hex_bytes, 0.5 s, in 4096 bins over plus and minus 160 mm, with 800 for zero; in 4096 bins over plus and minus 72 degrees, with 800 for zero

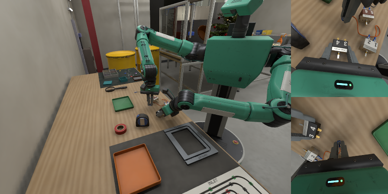R 11 439 705, -2 100 -6, -97 0 25, 9. L 75 456 624, -46 71 53, 75 0 66, 44. Camera 479, -2 48 87, 100 4 0

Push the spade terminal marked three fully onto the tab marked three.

8526CD8188477FC2DBFF77FE7FF7FE800800800B6A
